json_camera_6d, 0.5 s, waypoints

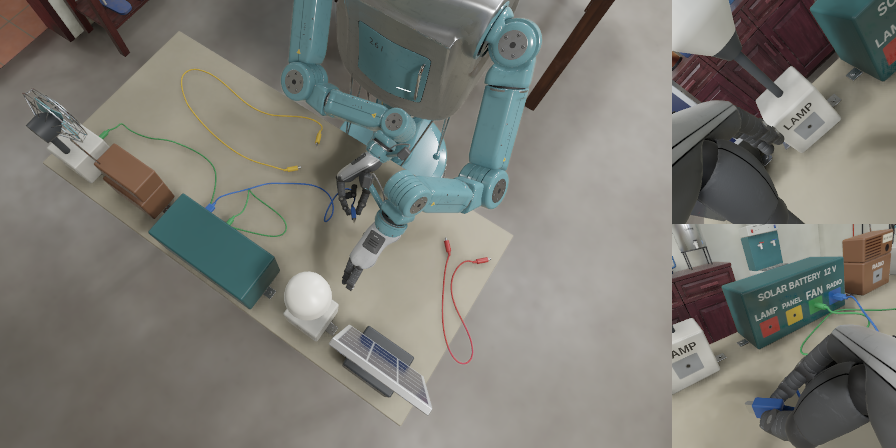R 41 -34 1084, 1 95 31, -100 2 -2, 0, tips 16 36 124, 16 58 125, 6 44 66. L 58 82 1003, -1 34 94, 57 -77 29, 96, tips 15 12 123, 21 -106 124, 4 -106 125. Base. Camera 1841, 1 -34 -94
{"right": {"position": [0.041, -0.034, 1.084], "rotation": [0.022, 0.310, -0.951, -1.000, 0.015, -0.018], "gripper": 0.000, "thumb": [0.016, 0.036, 0.124], "index": [0.016, 0.058, 0.125], "middle": [0.006, 0.044, 0.066]}, "left": {"position": [0.058, 0.082, 1.003], "rotation": [-0.821, -0.541, 0.183, 0.571, -0.769, 0.286], "gripper": 0.096, "thumb": [0.015, 0.012, 0.123], "index": [0.021, -0.106, 0.124], "middle": [0.004, -0.106, 0.125]}, "base": [0.000, 0.000, 0.000]}

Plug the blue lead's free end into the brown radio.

{"right": {"position": [-0.022, -0.055, 1.093], "rotation": [-0.197, 0.306, -0.931, -0.978, 0.010, 0.210], "gripper": 0.000, "thumb": [0.016, 0.041, 0.123], "index": [0.017, 0.053, 0.124], "middle": [0.006, 0.044, 0.065]}, "left": {"position": [0.058, 0.081, 1.003], "rotation": [-0.820, -0.542, 0.184, 0.572, -0.769, 0.286], "gripper": 0.096, "thumb": [0.015, 0.012, 0.123], "index": [0.021, -0.106, 0.124], "middle": [0.004, -0.106, 0.125]}, "base": [0.000, 0.000, 0.000]}
